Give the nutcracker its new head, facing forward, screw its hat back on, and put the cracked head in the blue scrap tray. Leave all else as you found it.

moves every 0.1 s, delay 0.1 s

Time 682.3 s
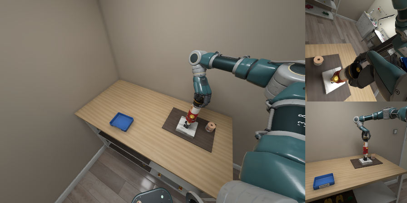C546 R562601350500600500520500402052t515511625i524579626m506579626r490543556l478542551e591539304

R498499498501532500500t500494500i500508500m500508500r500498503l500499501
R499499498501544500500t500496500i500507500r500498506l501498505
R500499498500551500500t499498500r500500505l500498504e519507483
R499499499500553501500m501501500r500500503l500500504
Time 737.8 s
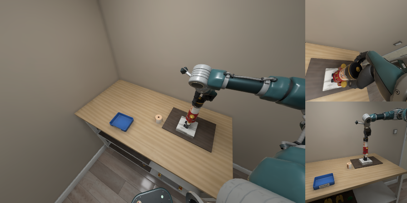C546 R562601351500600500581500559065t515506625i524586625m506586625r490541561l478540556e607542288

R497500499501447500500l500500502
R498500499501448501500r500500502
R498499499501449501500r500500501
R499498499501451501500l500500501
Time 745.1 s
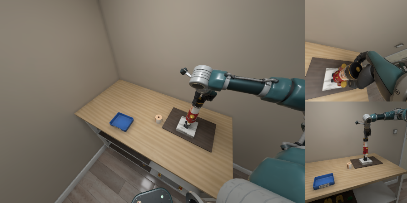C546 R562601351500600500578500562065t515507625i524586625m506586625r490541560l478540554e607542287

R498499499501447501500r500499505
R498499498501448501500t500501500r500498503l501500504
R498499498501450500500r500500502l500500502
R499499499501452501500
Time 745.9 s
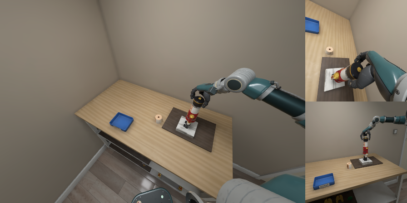C546 R561601351501600500448501585064t515507624i524586625m506586625r490540566l479539560e619557261

R499499499500454501500
R500499499500452500500
R499499499500450500500e487481533
R499499498500448501500
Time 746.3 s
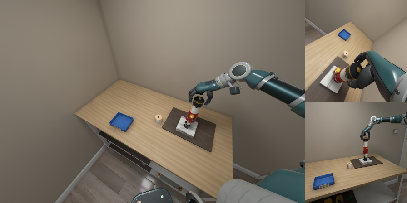C546 R561602351501600500406501533064t515507624i524586625m506586625r490540566l479539560e617553268

R500498498501447501500e479478541
R500499498500447500500
R500498499501447499500
R499500498500447499500e470489540
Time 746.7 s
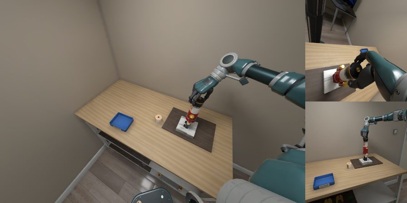C546 R562601350500600500410500457064t515507624i524586625m506586625r490540566l479539560e609545285

R500500498500447499500
R500499498500447499500
R501500498500447499500e475493524
R501500498500448499500
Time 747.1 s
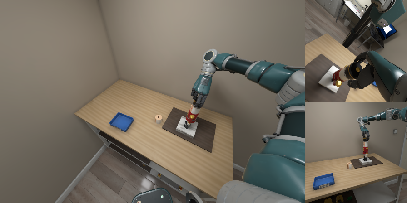C546 R562601350499600501466500406064t515507624i524586625m506586625r490540566l479539560e597541299

R500499498500456498500
R500499498500468498500
R500499499500482499500e494496504
hold
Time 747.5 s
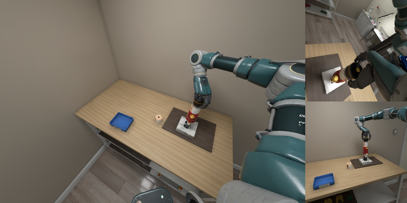C546 R562601350499600500522500403064t515507624i524586625m506586625r490540566l479539560e592539304

hold
R499500498
Rt500502500i500498500m500498500
Rt500507500i500492500m500492500
R499500498501501500500t500501500i500497500m500496500
R499500498501503500500t500508500i500497500m500497499r500500499l500500499
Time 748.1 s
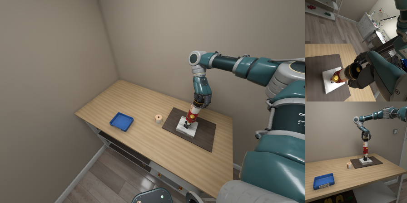C546 R562601350500600500525500403059t515509625i524584625m506584625r490540566l479539560e591538304

R499499498500505500500t501518498i499492499m500493498r500500497l501500498
R499499499500513499500t501528495i499486498m500487497l501500497
R499499498500524499500t502528494r500500497
R499499497500537500500t502529493i499486498m499486497r500500497l501500497e509505493
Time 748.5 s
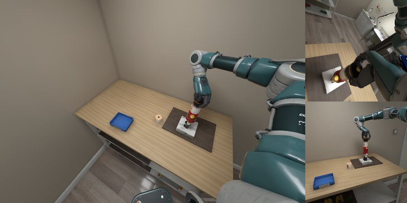C546 R562601350500600500515500401048t515515624i524578625m506579624r490540563l479539558e592538304

R499499497500546501500t503529493r500500497
R499499497500551500500r500500497l500500498e520506481
R498499497500553500500r500500497l500500498
R498499497500553500500t503528494l500500498
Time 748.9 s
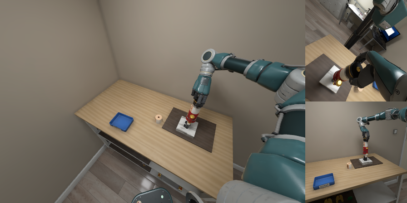C546 R562601350500600500454500411047t514515624i524577625m506578625r490540560l479539555e598541298

R498499497500553501500t503526495i499489499m500489498r500501498l500501498e528510465
R498499498500553501500t503524495i499490499
R497499498500553500500t503522496i499491499m500491498l500501499
R497500498500553500500t503520497r499501499l500501499
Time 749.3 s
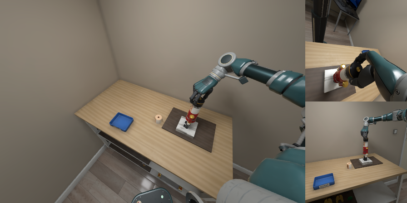C546 R562601350500600500405500470048t514515624i524577625m506578625r491541557l479540552e609545284

R497500498501552500500t503519497i499492499m500492498
R497500498501550500500t503519497r499501499l500501499
R497500498500548500500t504520497r500501499
R497500498500546500500t504522496i499491498m500491498r500502499
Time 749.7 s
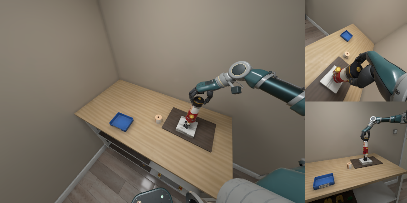C546 R561602351501600500410501544048t514514624i524577625m506578625r490542557l478541551e617553267

R497500498500545500500t505523496m500490498
R498500498500544500500i499490499e501507491
R498500498500544500500t505525495i499489499m501489498
R498500498500544499500
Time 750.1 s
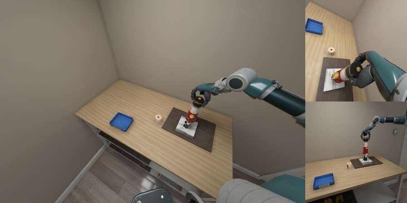C546 R561601351500600499457500590048t514515624i524577625m505578625r490543556l478541551e619557261

R497500498500540499500
R498500499500536499500t504523495
R498500499500529499500e493488519
R498500499500523499500t504522496i498489498m500489497
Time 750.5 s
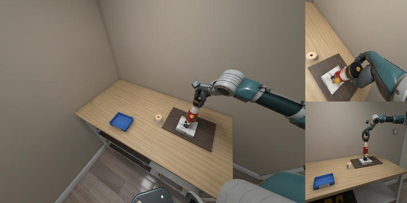C546 R562601351499600500514500599048t515515624i524578626m506578625r490543556l478541551e617554266

R498500499500520499500
R498500498499519499500e493489515
R498500499499519500500
R499499499500519500500
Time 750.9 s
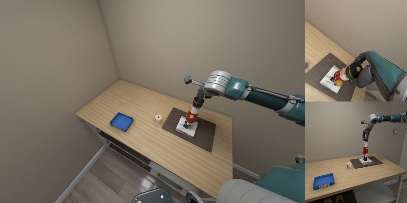C546 R562602351500600500544500590048t515515624i524578625m506578625r490543556l478541551e615550274

R499500498500519499500
R499500498499519499500t504524495
R499499499499519500500
R499499498500519500500e490489515
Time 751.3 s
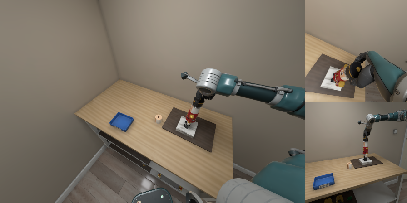C546 R562601351500600500567500574048t515515624i524578625m506578625r490543556l478541551e611546281

R499499498500519500500
R499500498500518500500
R499500498499515500500
R500499498499510500500
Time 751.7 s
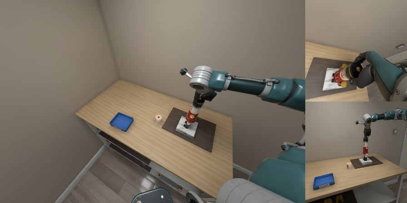C546 R562602351500600501585500553048t514515624i524578625m507578625r490543556l478541551e607542287

R500499498501495500500t507523495
R499499498501492500500
hold
hold
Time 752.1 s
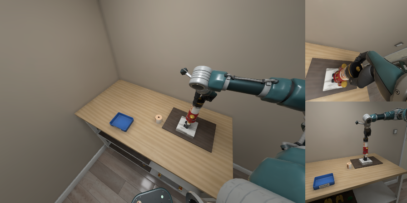C546 R562602350500600501585500553048t516515624i524578625m507578625r490543556l478541551e607542287

hold
R499499499500504500500
R499499499499507500500
R499499499499509500500
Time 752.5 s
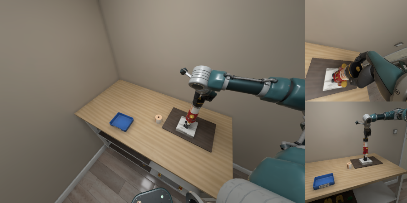C546 R562602351500600501586500551048t516515624i524578625m507578625r490543556l478541551e607542288

R499499499500509500500
hold
Rt508523496
hold
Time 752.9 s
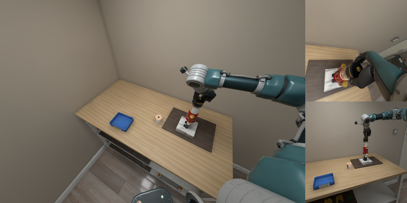C546 R562602351500600500590500543048t513515624i524578625m507578625r490543556l478541551e605541290

hold
Rt505512499i499494500m499494499
R499498498t499500500i500500501m500500501
R499497498t500499500i500501500m500501500
R499495498t500499500i500502500m500502500
R499486499t500499499i500502499m500502499
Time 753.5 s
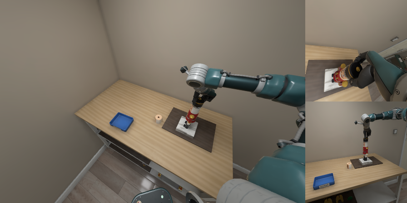C546 R562601350500600500591500542051t513513624i524579626m507580625r490543556l478541551e605541290

R498474499t500498500i500502500m500503500
R494462500t501491500i500508500m500508500r500498504l500500502e497487500
R487457503500499500500t501492500i499507500m500507500r500499503l500499503e491480505
R469473508500497499500t502495500m500504500r500498507l501498506
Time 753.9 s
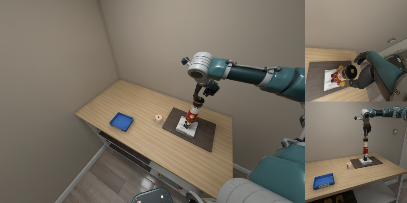C546 R560589351500600501591500542063t513508624i524585626m507586625r490542558l478541552e604538289

R454497512500495499500t501499500r500499504l500499503
R451520513499494500500t501501500r500500504
R457534511500493500500r500500502l500500502
R465543509500493500500r500500502
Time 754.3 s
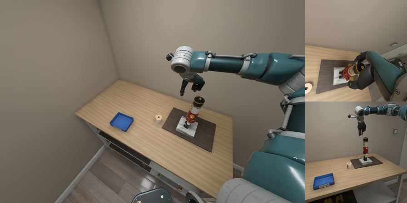C546 R543590356500600499587500549068t515505624i523588625m507588625r490541563l478540556e594532300

R469547507500494501500r500500502e476512523
R470549506501493501500r500500502l501500502e474514522
R470549507501493500500r500499501e474518521
R470550507501493500500r500499501e474522520
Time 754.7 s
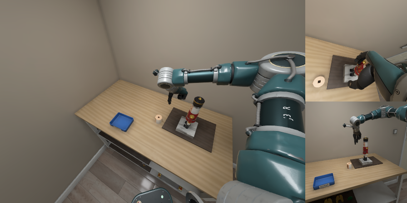C546 R529611360500600500582500557067t515506624i523588625m507588625r490541566l479539559e582536311

R471550508501493500500e472524519
R471549507500494500500e471524517
R471549507500495501500e470527515
R473548506501496501500e469529513
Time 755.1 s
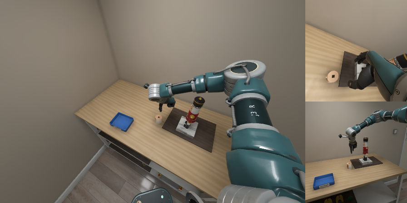C546 R517632363501600499576500565067t515506624i523588625m507588625r490540566l479540559e569546319

R478545505501497500500
R486537503501498500500
R493528501
R497515499
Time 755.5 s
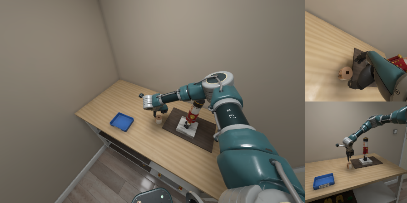C546 R509652365500600500573500568067t515506624i523588625m507588625r490540566l479540559e557560323

R499506499
hold
hold
hold
R500507500t500502500i500498500m499499500
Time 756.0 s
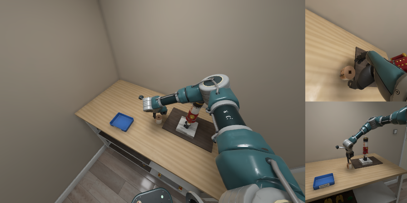C546 R508654366500600500573500568067t515506624i523588625m507588625r490540566l479540559e556561324

R500515501e493509501
R500520500t500501500m500499500e492510501
R499519500
R500519499
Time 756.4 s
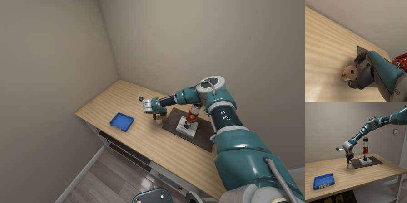C546 R508659366500600500573500568064t515507624i523586625m506587625r490540566l479540559e554563324

R500516499
R499510499
R499505498
hold
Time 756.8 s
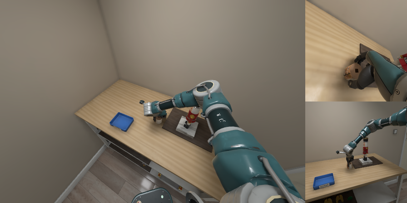C546 R508666366500600500573500568064t515507624i523586625m507587625r490540566l479540559e553568323

hold
hold
Rt500506500i500494500m500494500
Rt500512500i500489500m500489500
Rt500512500i500489500m500488500
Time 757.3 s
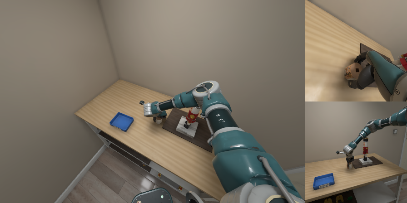C546 R509666366500600500573500568062t515508624i523585625m507586625r490540566l479540559e553568323

Rt500507500i500498500m500498500r500500499
Rt501515498i500495499m500495498r500500497l500500498
Rt502526494i499490498m499490497
R499492499t502527494i499487498m499487497r500500497l501500497
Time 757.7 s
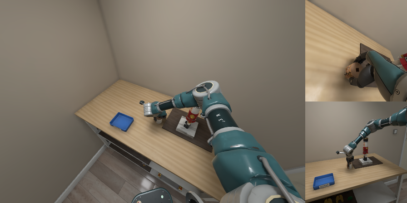C546 R509666366500600500573500568047t515517624i524578625m507579625r490540565l479540559e553568323

R499480499t502528493i498484497m499484496r500500497
R492470499500498500500m500484496r500500497l501501498e502481502
R479465497500495500500r500500497l500500498
R463470496500490500500r500500497l500500498
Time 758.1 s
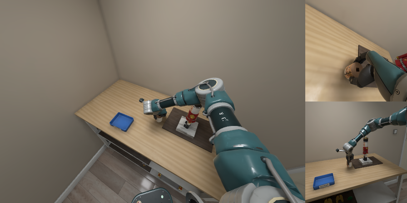C546 R507659366500600500573500569044t515518624i523577625m506578625r490540561l479540556e554564324

R449483495500485499500e470494505
R442492496500481499500t501527493i499486497m500486496r500501497l500501498e465498504
R440495496500478500500e467499502
R442496495500476501500e469499501
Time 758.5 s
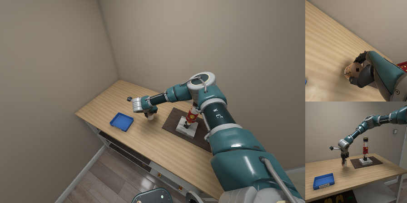C546 R488651365500600500557500582044t515518624i524576625m506578625r490540558l479540553e543560326

R443495495500475500500t502526494i498488498m500487497r499501499l500501498e469502500
R442494495500475500500t502525494e475510498
R441494495500476501500r500501499
R443496495501479501500i499488498r500502499
